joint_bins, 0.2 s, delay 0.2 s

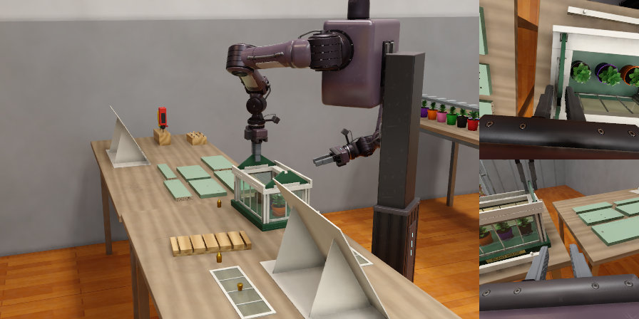R joints 8 71 -99 95 61 23 54, 298 -269 141, 77 58 -28, 60 -80 0, 32. L joints 85 0 -113 74 -67 0 40, 457 -45 189, 0 0 -100, -81 59 0, 19. Torso joints 922. Base. Camera -582 1760 732, 51 -82 -26, -85 -52 -1

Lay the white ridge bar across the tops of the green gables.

142 140 131 145 86 124 106 58 144 138 133 145 120 137 134 43 128 128 128 128
